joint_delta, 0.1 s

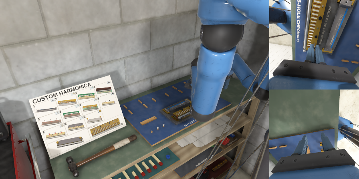R joints 18 -3 115 0 -113 -108, 390 -318 94, 0 0 -100, -100 0 0, 47. L joints -43 9 100 0 -109 -47, 378 -60 90, 0 0 -100, 100 0 0, 7. Torso joints 780. Base. Camera -287 726 757, 74 -43 -51, -53 -85 -5

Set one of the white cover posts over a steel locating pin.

R500500500500500501500 L500499497500504500498 B500500500
